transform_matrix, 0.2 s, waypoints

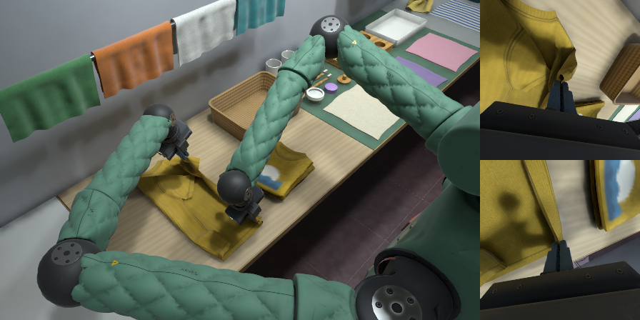R 543 58 47, 2 -39 -92, 3 -92 39, 4. L 826 80 111, 5 -36 -93, 11 -93 36, 3. Base. Camera 63 620 1027, 48 -51 -71, -71 -70 2
right matrix: 0.999 0.028 0.016 0.543 0.032 -0.921 -0.389 0.058 0.004 0.390 -0.921 0.047; gripper: 0.004
left matrix: 0.993 0.113 0.046 0.826 0.122 -0.925 -0.359 0.080 0.002 0.362 -0.932 0.111; gripper: 0.003
base: 0.000 0.000 0.000

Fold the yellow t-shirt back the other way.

right matrix: 0.999 0.030 0.015 0.542 0.033 -0.889 -0.457 0.066 0.000 0.457 -0.889 0.043; gripper: 0.000
left matrix: 0.975 0.200 0.099 0.824 0.223 -0.878 -0.424 0.101 0.002 0.435 -0.900 0.100; gripper: 0.000
